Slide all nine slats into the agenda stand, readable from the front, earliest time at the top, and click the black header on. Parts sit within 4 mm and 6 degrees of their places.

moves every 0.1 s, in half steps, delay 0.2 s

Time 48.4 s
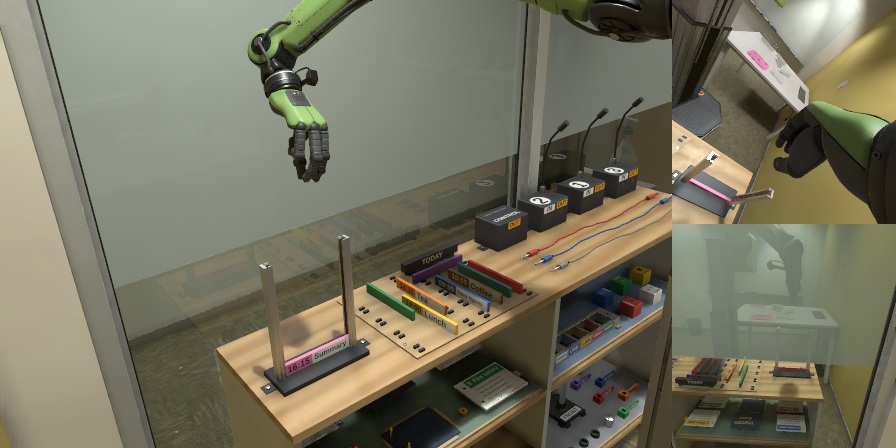C524 R483579477489597480556490418014t515532624i524561625m506561625r490540566e532498502

hold
R513516506499506496500
R526538516497512491500
R547566531494520486500
R564584543493526483500
R573592549493532481500
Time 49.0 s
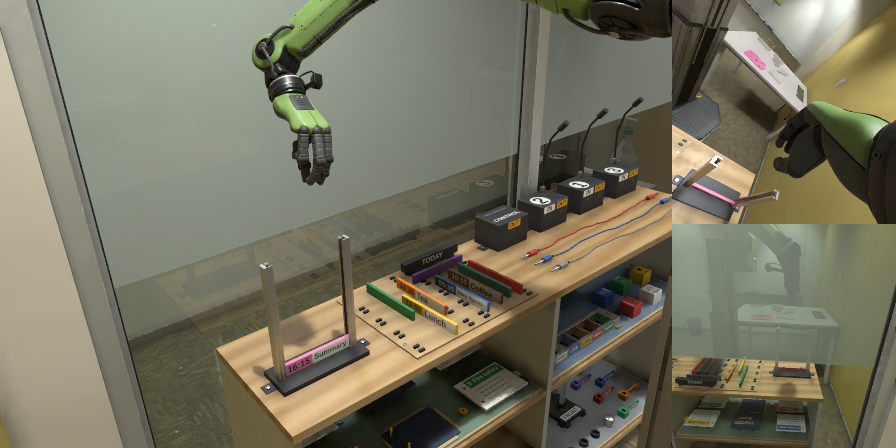C524 R487584479492598480550486415014t515532624i524561625m506561625r490540566e535502506

R577592550493534481500
R578588553494536484500
R579584555496538484500
R581582558498538487500
R585580559500540487500
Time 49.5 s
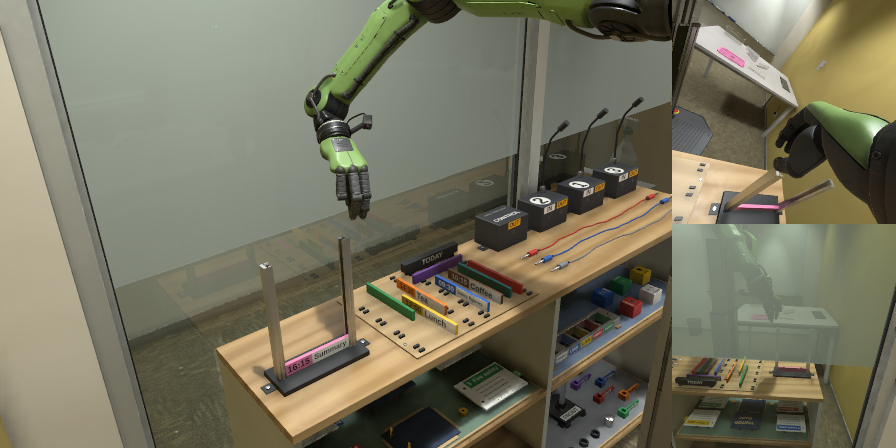C524 R506608493501597474519475405014t515532624i524562625m506561625r490540566e548518521

R584576561502542488500
R585574563503542490500
R585572565505542491500
R587570566505544491500
R587568566505544489500
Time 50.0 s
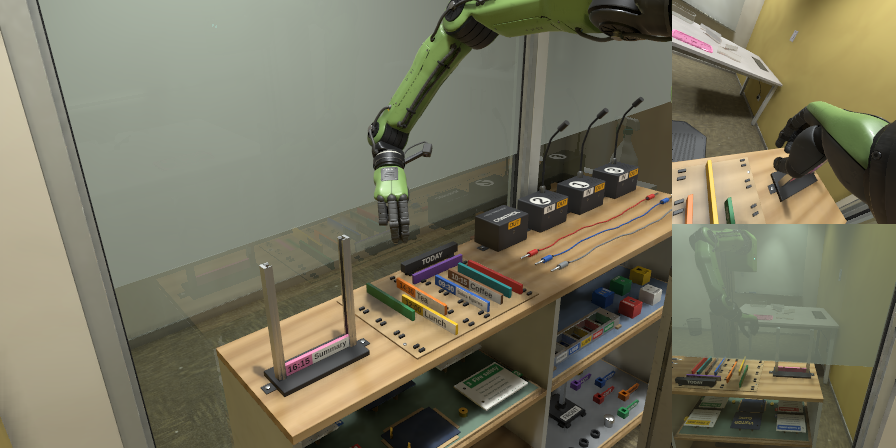C524 R529628509501596474481474405014t515532624i524562625m506561625r490540566e570532532

R589566567507544490500
R590566567509544490500
R592564563509546490500
R593564559509546490500
R592562555509544490500
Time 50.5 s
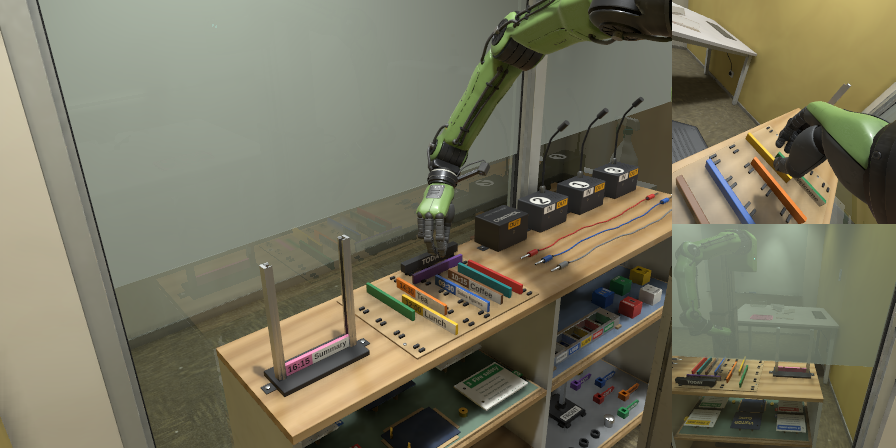C524 R554648528500598480439484423014t515532624i524562625m506561625r490540566e594544534

R578552545507538492500
R559542533506530494500
R537526517506518495500
R520514508503508497500
hold
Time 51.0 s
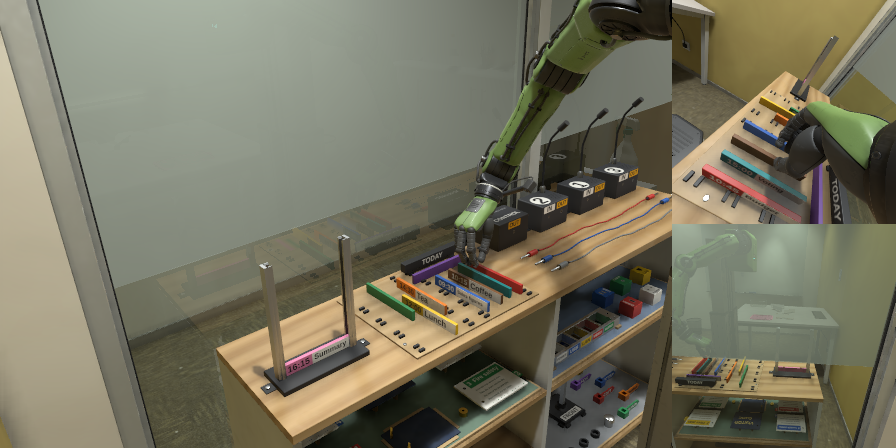C524 R572660538501599485418492444014t515532624i524562625m506561625r490540566e608554530

R502502501500502500500
hold
R500500500
hold
hold
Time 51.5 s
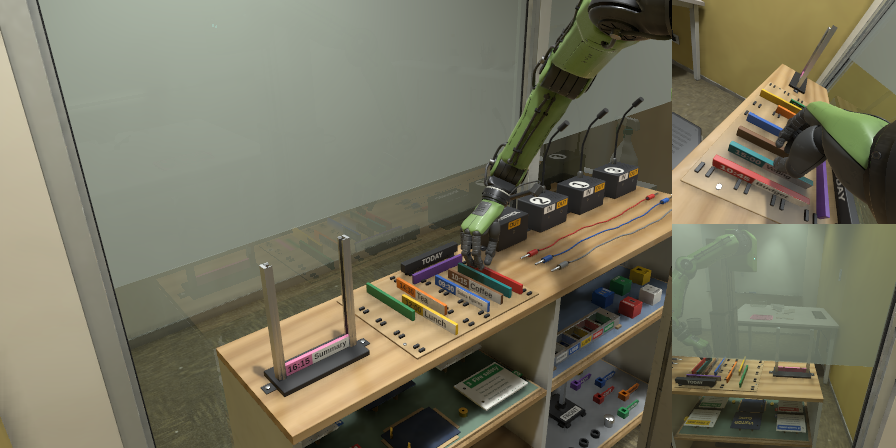C524 R574661539501599486416493446014t515532624i524562625m506561625r490540566e609554529

hold
R501510498505498504500
R501522498511498505500
R503526497510500507500
R503524497508500507500
R502522499509500505500
R500518500507500504500
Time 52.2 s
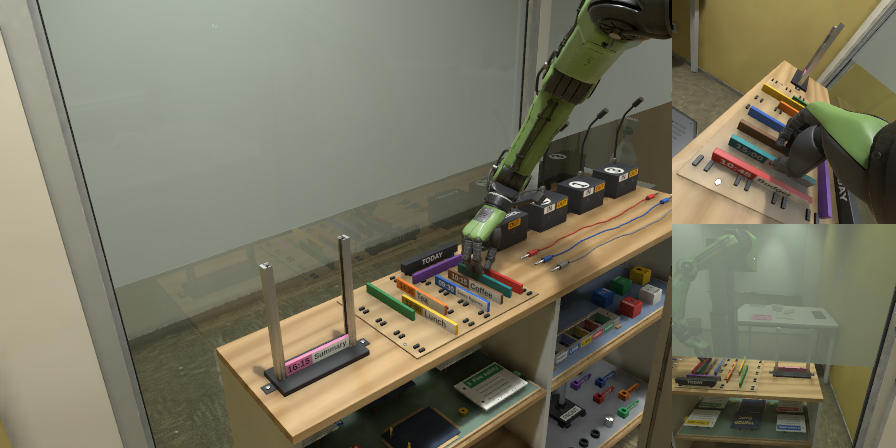C524 R574666539497600492417493445014t515532624i524562625m506561625r490540566e611558527

R500514500505500504500
R501510498503500503500
R501506498
hold
Rm501501501
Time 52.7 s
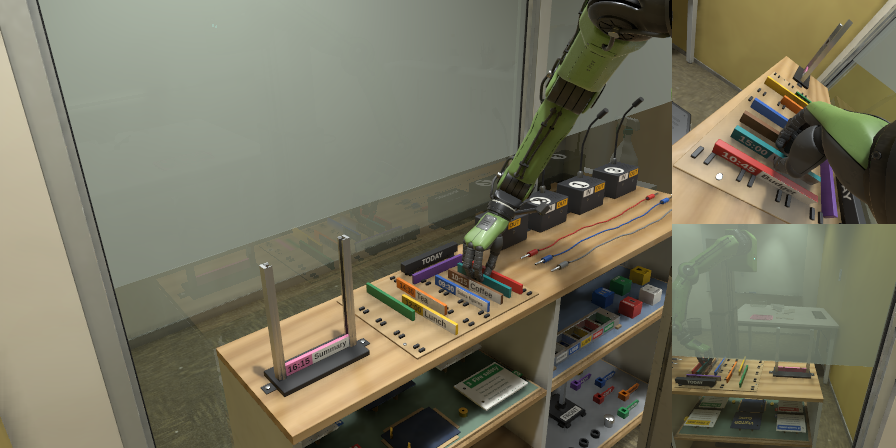C524 R574669539494600496417493444014t515532624i524562625m506561625r490540566e611561525

hold
Rt500503501i500497501m500497501
R500500500m500496500
Rt500504500i500495500m500495500
Rt500506500i500493500m500495500
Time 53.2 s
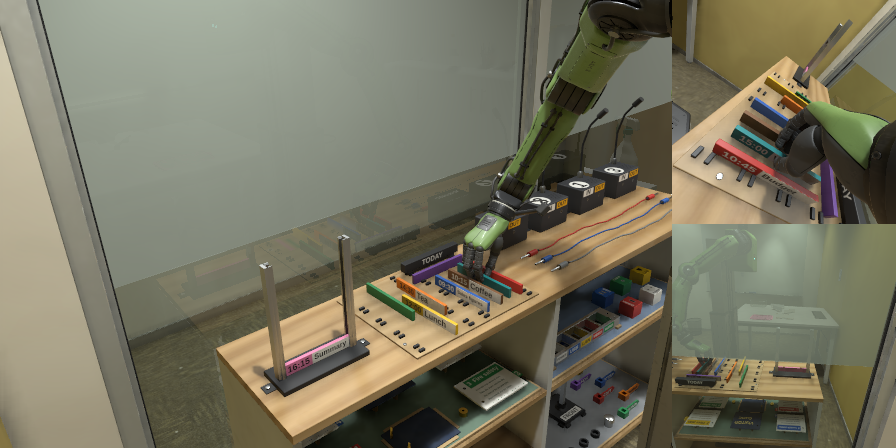C524 R574669539494600496417493444009t515535625i524559626m506558625r490540566e611561525

Rt500506500i500494500m500495500
Rt500502500i499497500m500499500
Rt501507497i499497498m500498498r500500499
Rt501513495i498495497m499496497r500500497
Rt502517494i498493497m499494497
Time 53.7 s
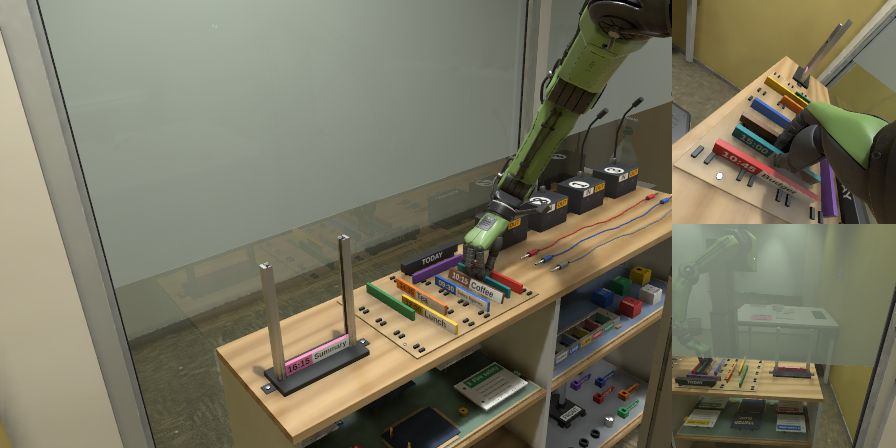C524 R574669539494600496417493445005t515535625i524555626m506555625r490540566e611561525

R500494500499500498500r500500497
R500488500498500493500i499492497r500500497
R498478501499500489500m500493497
R494472500501500484500r500500497
R492466500505500476500
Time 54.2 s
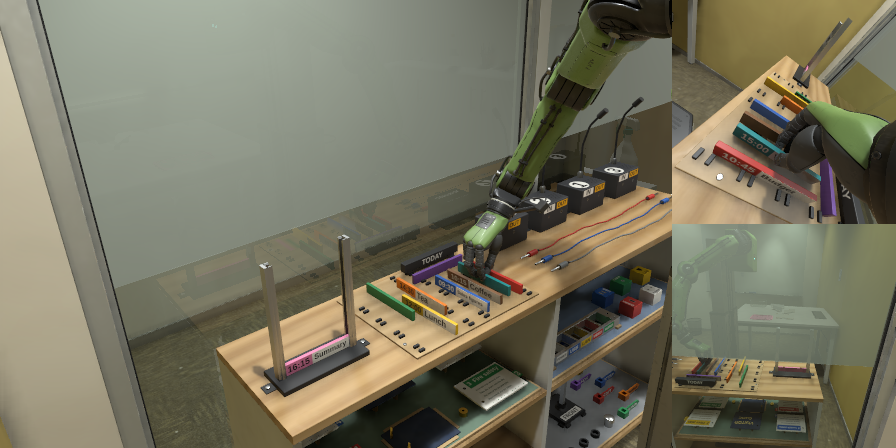C524 R574667539498600495417496445003t515537625i524555626m506555625r490540561e611558527

R493464496508500473500r500501497
R495468496499500481500
R498472499490500493500
R501484502490500499500r500501498
hold
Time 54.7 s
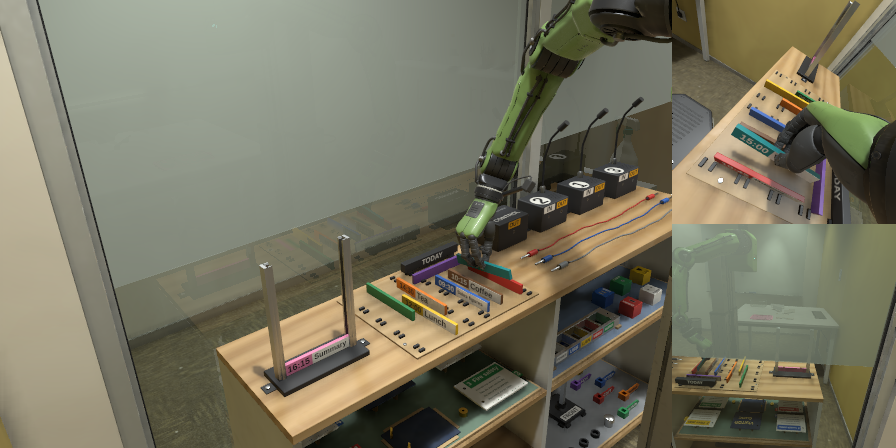C524 R573659539515599495418510444003t515537625i525555625m506555625r490541557e604545534

hold
R500498500
Rr500498501
hold
R500500500
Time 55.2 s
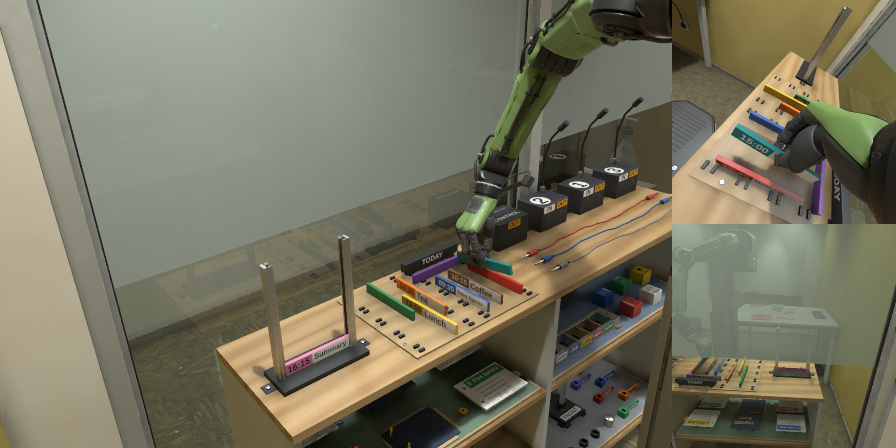C524 R573658539515599494418509444003t515537625i525555625m506555625r490541556e604545534

Rr500499501
Rr500499501
Rr500499501
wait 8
R501494498
R501480498e500482500
R501464498e500466500
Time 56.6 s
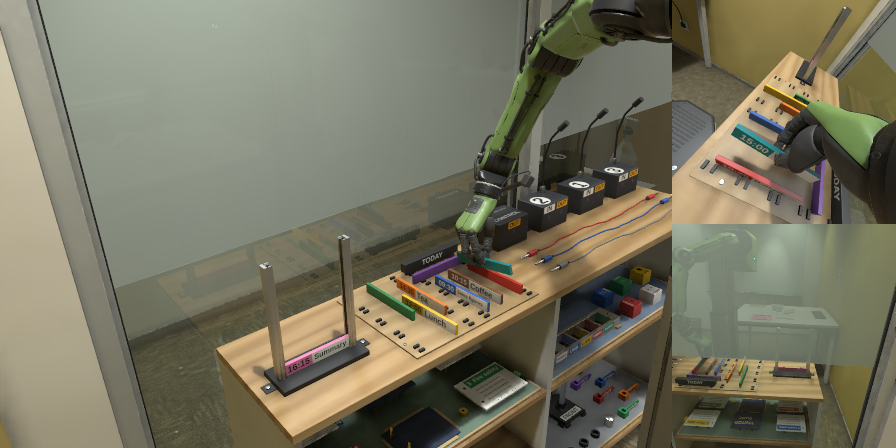C524 R573658539515599494418509444003t515537625i525555625m506555625r490539558e604544534

R500452500e498454501
R501448498e498450501
R501454498e500454500
R501468498e502470499
hold
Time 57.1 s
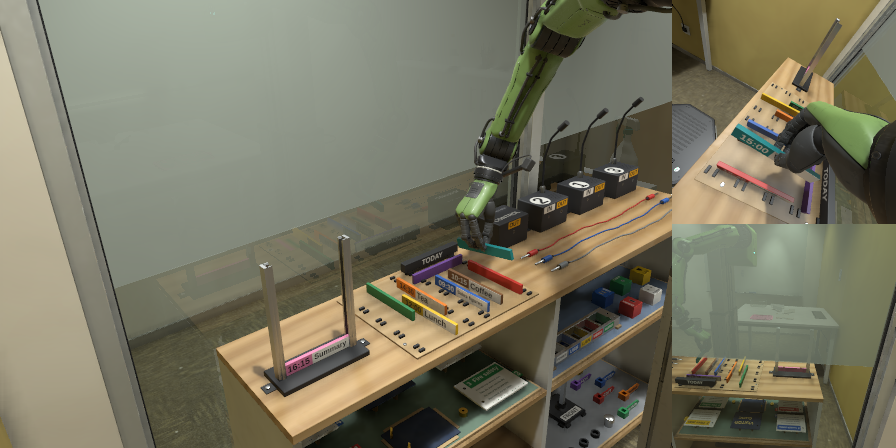C524 R573647539515599494418509444003t515537625i525555625m506555625r490539558e604533534

hold
hold
hold
hold
R479504500501510498500
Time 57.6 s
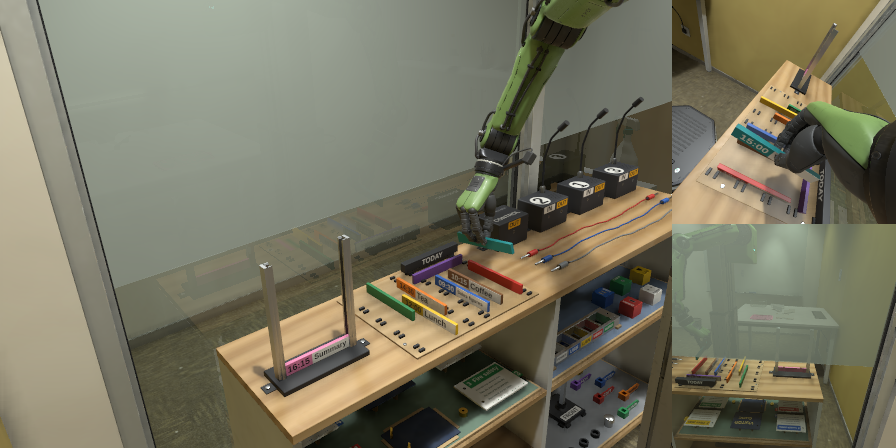C524 R573645539515599494418509444003t515537625i525555625m506555625r490539558e604532534

R452510498505520497500
R417518490509528498500
R393520482512532502500
R380516474513534506500
R379510472514534508500
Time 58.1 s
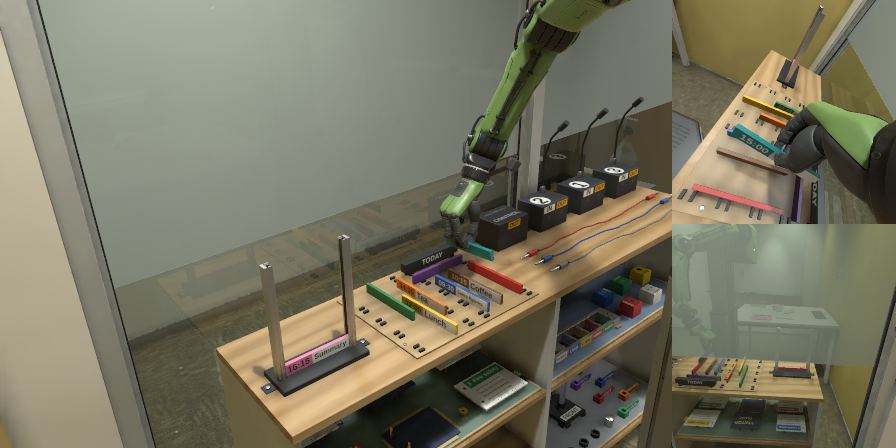C524 R558648537514599496409512461003t515537625i525555625m506555625r490539558e599534533

R381502466515532511500
R384494463515530513500
R384486461514530515500
R387476459516530517500
R391466454516530517500
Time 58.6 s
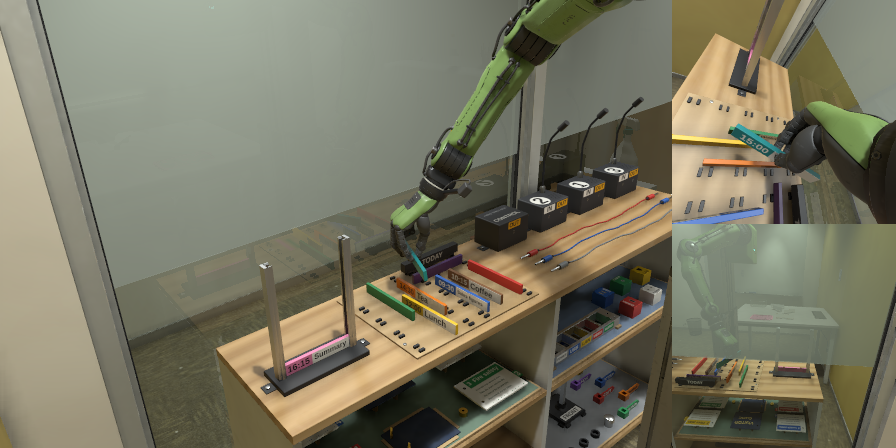C524 R524647528503600507400504493003t515537625i525555625m506555625r490539558e590539530

R395456454514532517500
R402444451514534517500
R408436451514534517500
R415428449512538516500
R424420446508542515500
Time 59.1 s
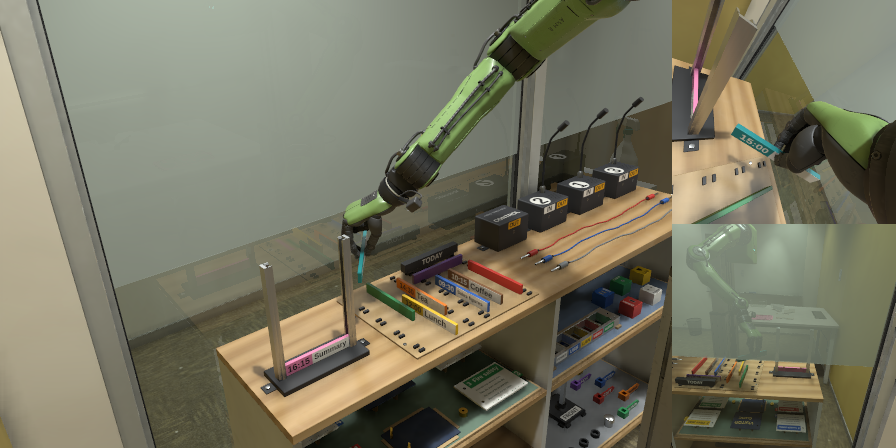C524 R500635517493598519402490519003t515537625i525555625m506555625r490539558e582545526

R434414442504544514500
R445410440501546511500
R460414433496548507500
R471422424489550503500
R478440414480548498500
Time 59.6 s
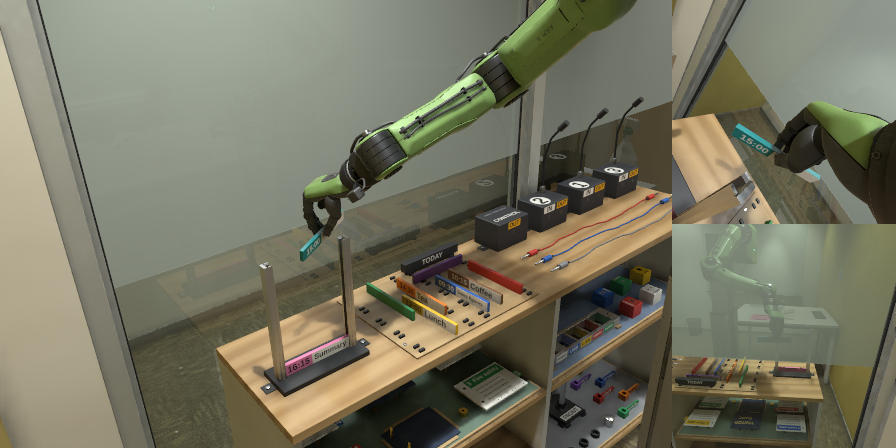C524 R484613501492597524420479556003t515537625i524555625m506555625r490539558e571556513

R482458407475544494500
R486478414475532494500
R490490430478520496500
R494498456487512496500
R497500476492506498500
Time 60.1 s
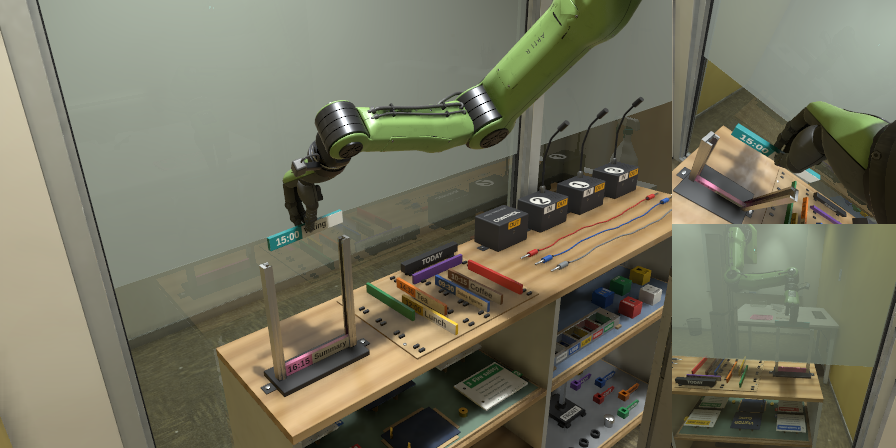C524 R480604478500600505442496582003t515537625i524555625m506555625r490539558e559566492

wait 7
R500500500
hold
hold
R499504502
R501510502501500498500
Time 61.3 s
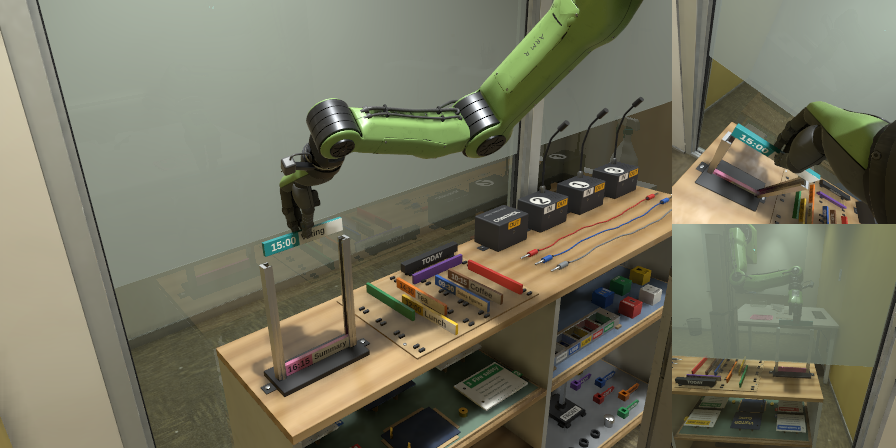C524 R479604475502600502445499583003t515537625i524555625m506555625r490539558e557567489

R501514502
R500516500498500499500
R501518498
R501520498498502499500
R500518500
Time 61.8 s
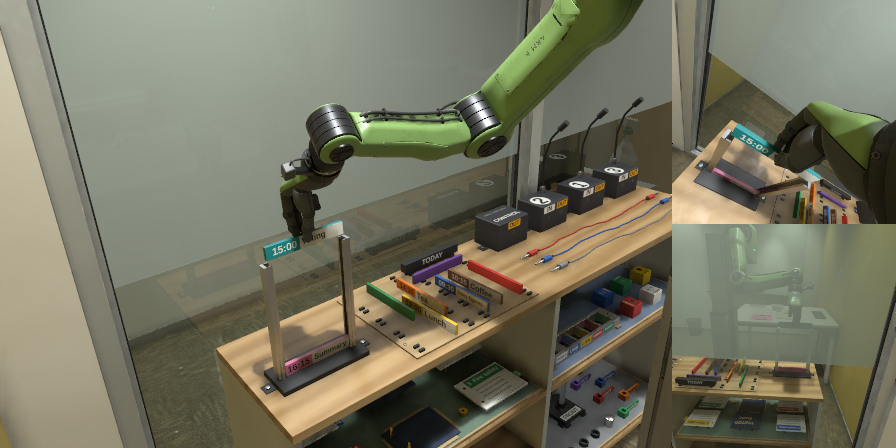C524 R479607476502600501445500583003t515537625i524555625m506555625r490539558e558568489

R498516499498500499500
R500512500
R500506500
R500502500
hold
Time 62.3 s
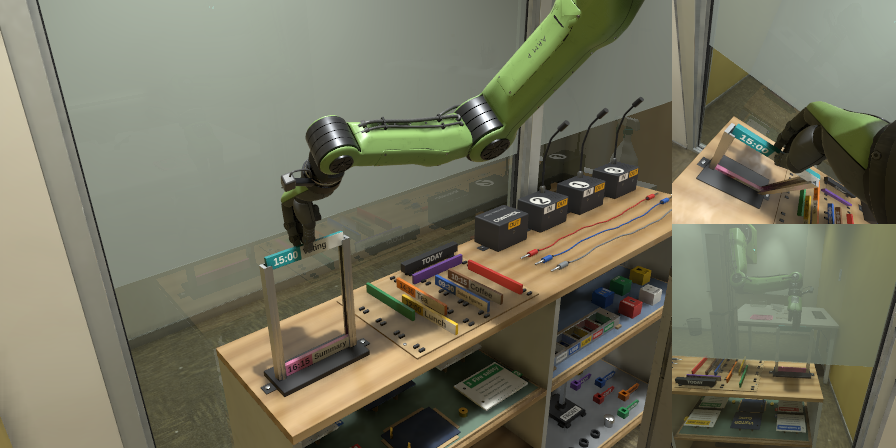C524 R479611476503600500445502584003t515537625i524555625m506555625r490539558e559569488

hold
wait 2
R500502500
R500510500e500510500
R500522500e498522499
R500532500e498534499
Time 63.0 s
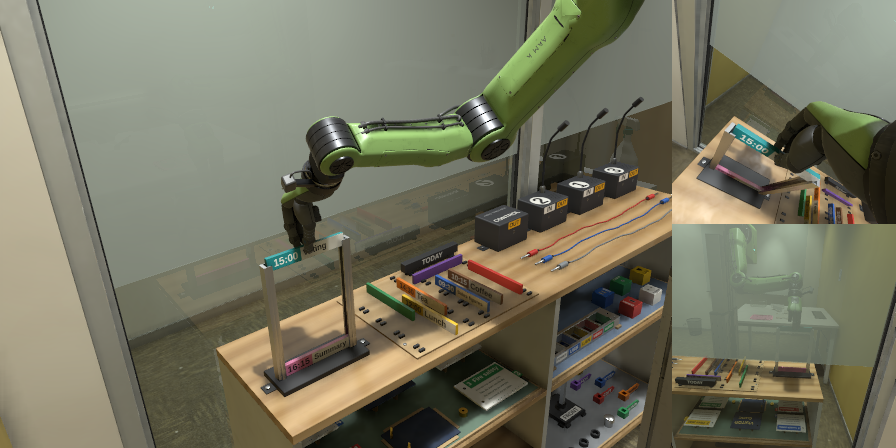C524 R479612476503600500445502583003t515537625i524555625m506555625r490539558e559569488

R499542502e500540500
R499552502e501544498
R500554500e501546498
R500550500e501546498
R498548499e499546498
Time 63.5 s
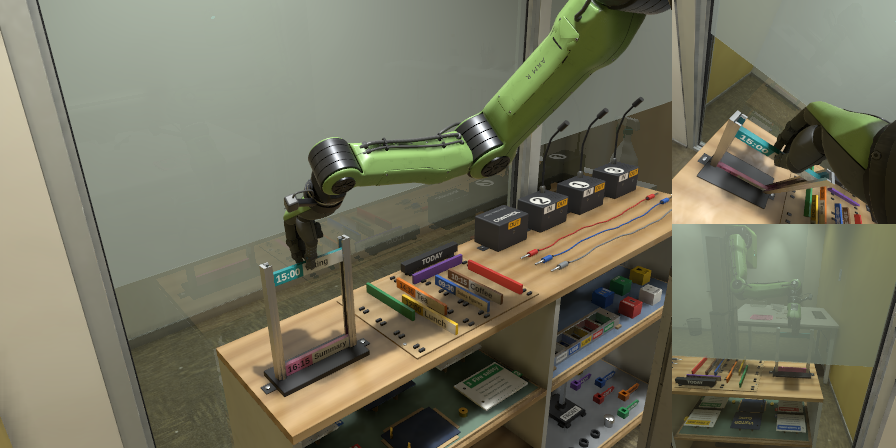C524 R479623476503600500445502583003t515536625i524554625m506555625r490539558e559580488

R498546499e499544498
R500546500e498544499
R500546500e500544500
R500548500e500546500
R500548500e498546499
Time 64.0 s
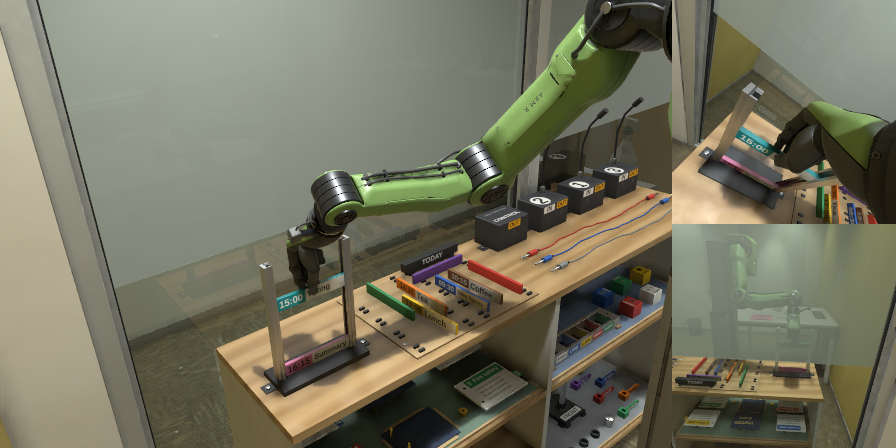C524 R479636476503600500445502583003t515536625i524554625m506555625r490539558e559593488

R500546500e498546499
R498546499e498546499
R498546499e498546499
R500550500e501546498
R500548500e500546500
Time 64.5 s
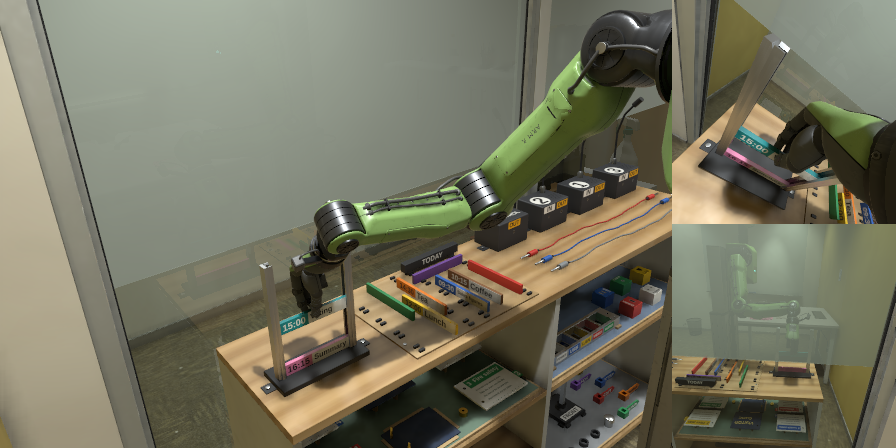C524 R479647476503600500445502583003t515536625i524554625m506555625r490539558e559605488

R500548500e500546500
R498544499e498544499
R498536499e496542501
R500524500e496532501
R500512500e498516499
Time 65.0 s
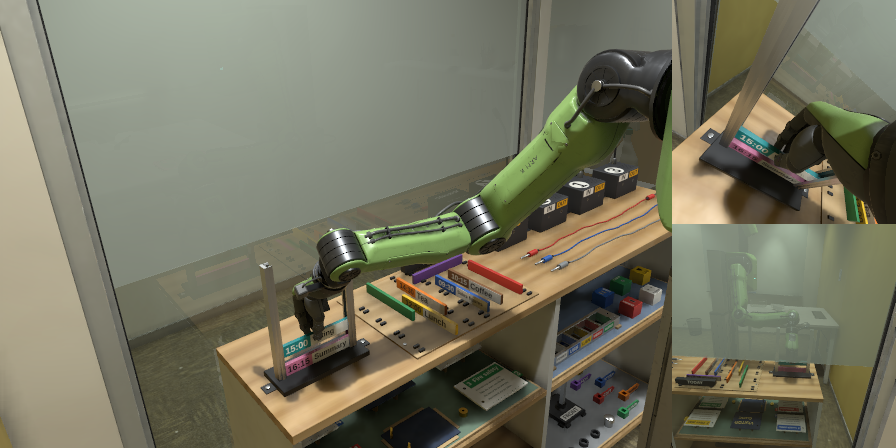C524 R479660476503600500445502583003t515536625i524554625m506555625r490539558e559617488

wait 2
Rt501511496i499495498m500496498r500499501
Rt500503499i500499499m500499499r500499500
Rt500499500i500501500m500501500r500501500
Rt500498500i500502500m500502500r500501499
Rt500497500i500504500m500503500
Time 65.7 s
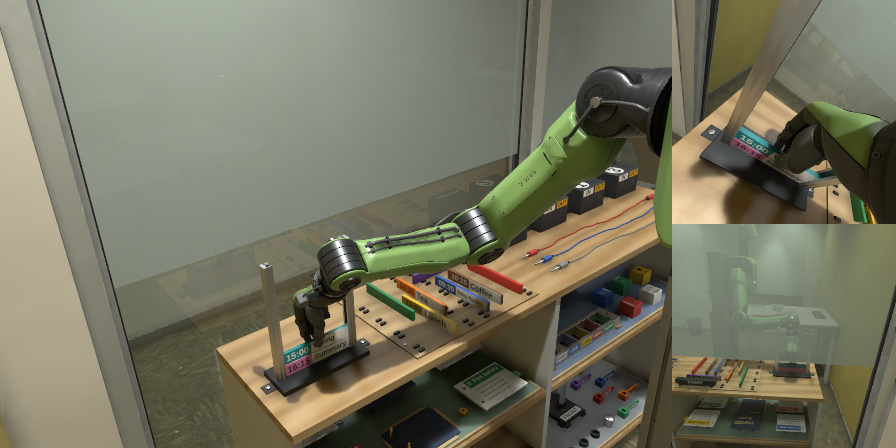C524 R479662476503600500445502584005t515535625i525555625m507555625r490538558e559619488

Rt500496500i500505500m500505500r500500501
Ri500505500r500500504
Rt500499499i499503500r500500505
R500498500m500502500r500500505
R500492500r500501504
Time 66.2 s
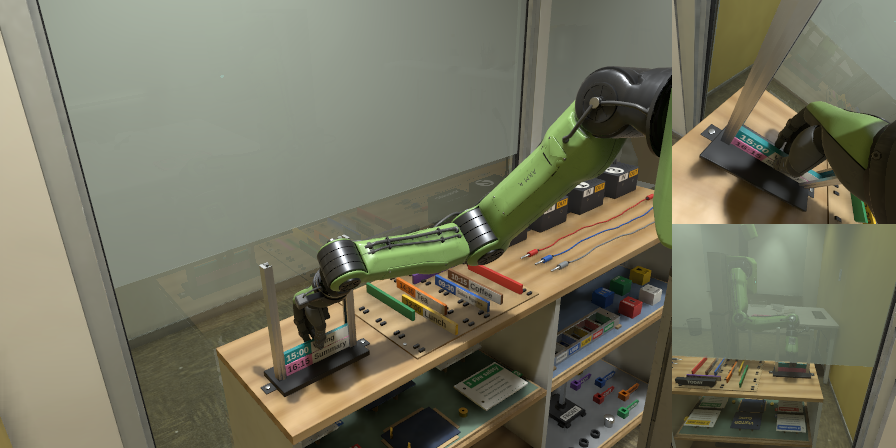C524 R479662476503600500445502584015t514531625i525561625m507561625r490539560e559619488

R500484500502500501500r500501503
R500476500
R500472500502500501500r500500501
R500472500502500501500
R502478501502500501500
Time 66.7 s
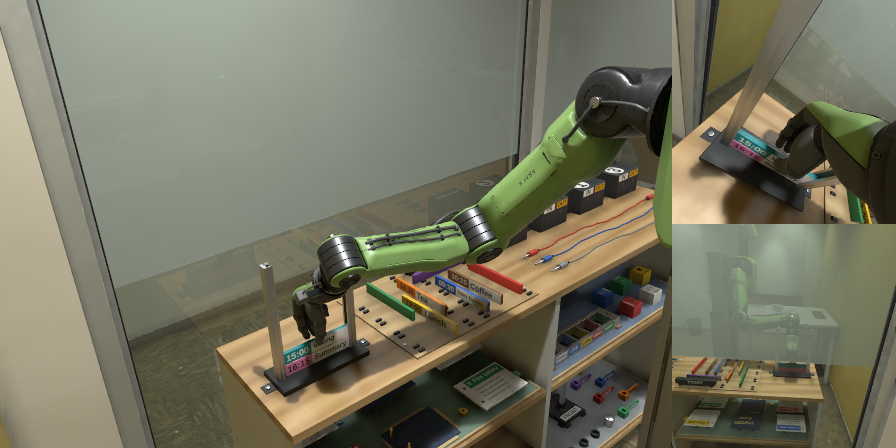C524 R479658476503600501445500584015t515531624i524561625m507562625r490540565e558618488

R502488501
hold
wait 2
R500498500
R500488500e500490500
R500476500e500476500
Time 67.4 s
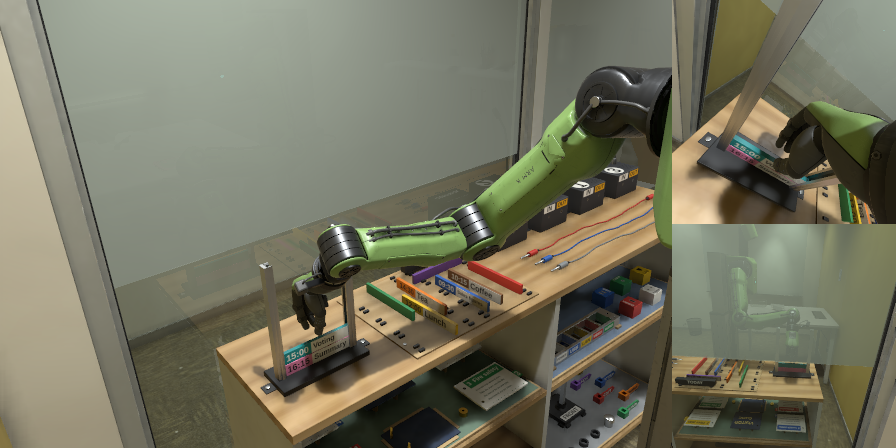C524 R479654476502600502445499584015t515531624i524561625m507562625r490540566e557618489

R500466500e500464500
R500458500e500458500
R500448500e499454502
R500440500e498450501
R502446501e499452502
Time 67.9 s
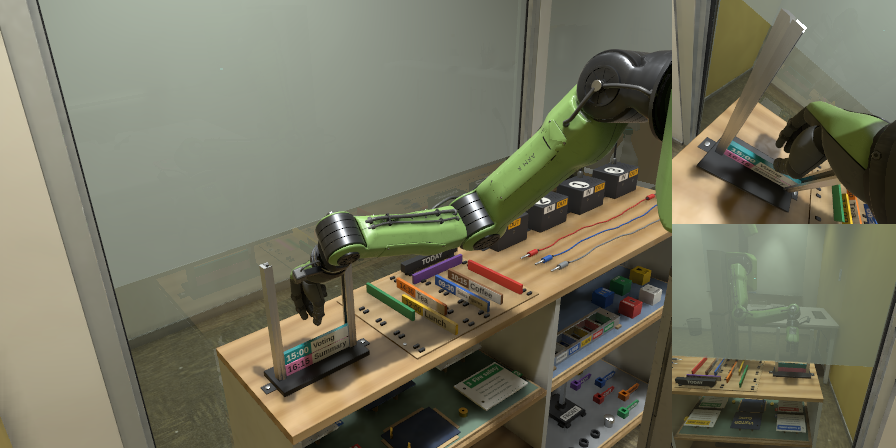C524 R479646476502600502445499584015t515531624i524561625m507562625r490540566e557608489

R502452501e499454502
R502454501e502454501
R500452500e500454500
R500452500e500454500
R500454500e500454500
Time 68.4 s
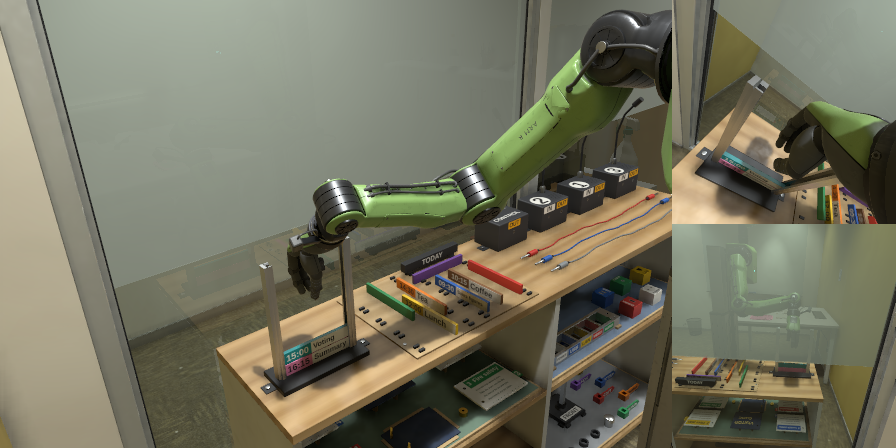C524 R479632476502600503445499584015t515531624i524561625m507562625r490540566e557595489

R500452500e500454500
R502454501e500454500
R502454501e501454502
R500454500e502454501
R500452500e500454500
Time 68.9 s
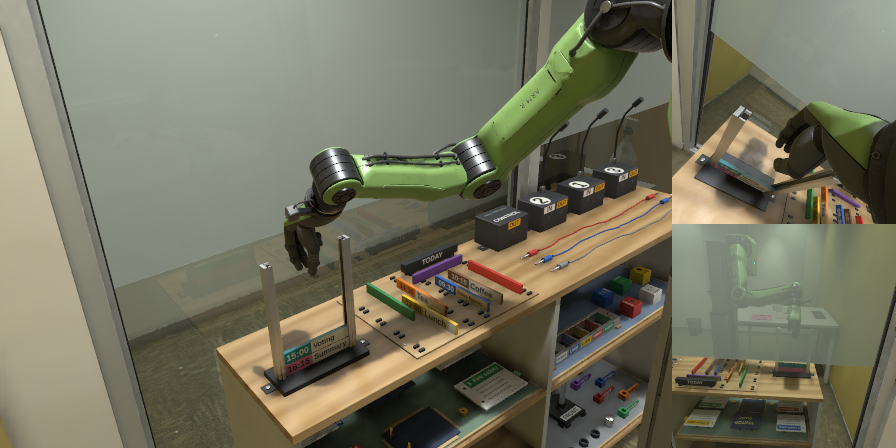C524 R479619476502600503445499584015t515531624i524561625m507562625r490540566e557583489

R500452500e500454500
R500454500e502454501
R500460500e502456501
R502470501e504462501
R502482501e504476501
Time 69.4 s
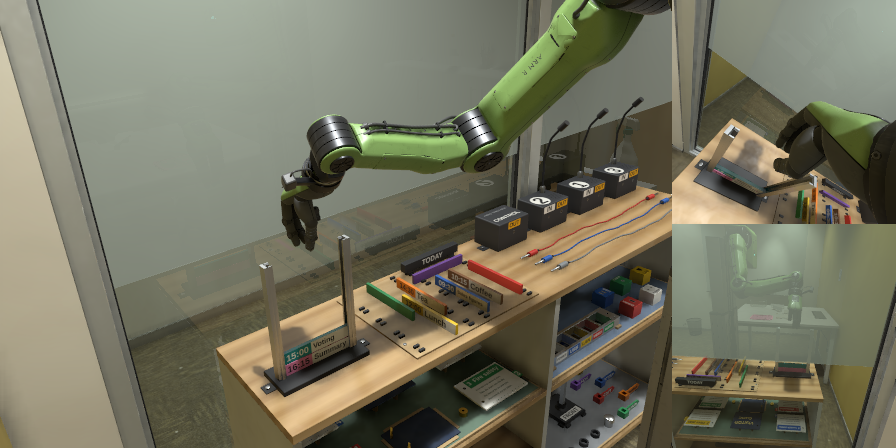C524 R479608476502600502445499584015t515531624i524561625m507562625r490540566e557571489

hold
hold
hold
R505502489498502501500
R515506477493506502500
